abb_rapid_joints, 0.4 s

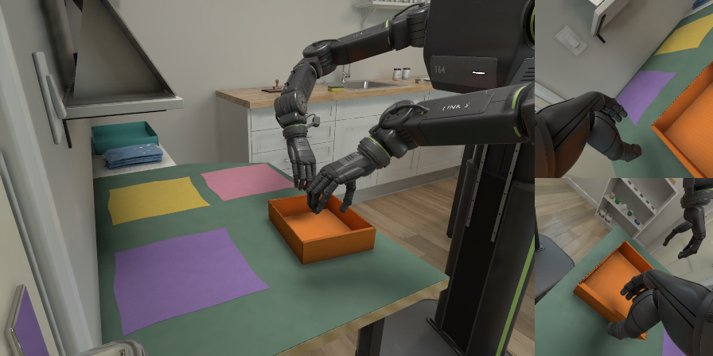R joints 70 42 -98 95 95 -48 -48, 461 -108 96, 2 -13 -99, -6 99 -14, 48, tips 12 9 105, 17 70 105, 4 70 105, -11 70 102, -23 72 92. L joints 68 48 -100 118 13 -65 89, 504 135 143, 19 -2 -98, -98 9 -19, 48, tips 13 -9 105, 18 -70 105, 3 -70 105, -10 -70 102, -23 -72 92. Torso joints 800. Base. Camera 768 672 435, -24 -90 -37, -97 26 -1
T_ROB_R: MoveAbsJ [70.3,41.7,-98.4,94.7,94.9,-47.8,-48.4], vmax, fine, tool0;
T_ROB_R: g_MoveTo 48.1;
T_ROB_R: Set_thumb [12.4,9.0,104.6];
T_ROB_R: Set_index [17.5,69.8,105.5];
T_ROB_R: Set_middle [3.6,69.6,105.5];
T_ROB_R: Set_ring [-10.7,70.0,102.3];
T_ROB_R: Set_little [-23.3,71.8,91.5];
T_ROB_L: MoveAbsJ [68.1,48.3,-100.4,118.3,12.9,-64.6,88.9], vmax, fine, tool0;
T_ROB_L: g_MoveTo 48.4;
T_ROB_L: Set_thumb [12.7,-8.9,104.5];
T_ROB_L: Set_index [17.6,-69.8,105.3];
T_ROB_L: Set_middle [3.4,-70.1,105.4];
T_ROB_L: Set_ring [-10.4,-70.2,102.2];
T_ROB_L: Set_little [-23.0,-72.3,91.8];
Set_torso [799.6];
Set_base [0.0,0.0,0.0];

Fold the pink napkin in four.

T_ROB_R: MoveAbsJ [71.4,49.7,-96.4,101.1,93.9,-39.0,-33.8], vmax, fine, tool0;
T_ROB_R: g_MoveTo 48.3;
T_ROB_R: Set_thumb [12.4,8.9,104.6];
T_ROB_R: Set_index [17.4,69.9,105.5];
T_ROB_R: Set_middle [3.7,69.8,105.5];
T_ROB_R: Set_ring [-10.8,70.0,102.6];
T_ROB_R: Set_little [-23.4,72.0,91.5];
T_ROB_L: MoveAbsJ [68.0,48.3,-100.4,118.3,12.9,-64.5,88.9], vmax, fine, tool0;
T_ROB_L: g_MoveTo 48.6;
T_ROB_L: Set_thumb [12.8,-9.6,104.6];
T_ROB_L: Set_index [17.6,-69.3,105.3];
T_ROB_L: Set_middle [3.4,-70.1,105.3];
T_ROB_L: Set_ring [-10.4,-70.4,102.2];
T_ROB_L: Set_little [-23.1,-72.5,92.0];
Set_base [-0.1,0.1,0.0];
